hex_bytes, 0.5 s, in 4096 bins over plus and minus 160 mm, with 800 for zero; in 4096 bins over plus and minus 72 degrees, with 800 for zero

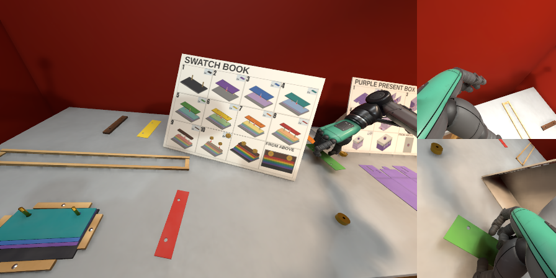R 451 284 374, 1 100 0, -97 1 -24, 25, tips 17 19 107, 17 74 107, 6 44 65, -10 41 58, -22 41 52. L -387 -26 -44, 15 57 81, 99 -9 -11, 96, tips 15 12 123, 21 -106 124, 4 -106 125, -13 -107 122, -28 -104 102. Base. Head -20 14. Camera 307, 7 57 82, 99 -13 0

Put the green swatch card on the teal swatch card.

66E7082FF9427BEA31E4D80080080080080080080080D7F67F58147E08008027F1800800800800800800000800800800800800800800800800800800800800800800800800800800800
